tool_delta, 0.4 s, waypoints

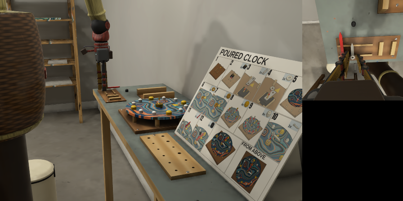R -227 334 1449, 0 100 -1, 31 -1 -95, 25. Base. Camera 369, 0 27 96, 100 1 0

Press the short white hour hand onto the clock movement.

R500500501501500500475 B500500500
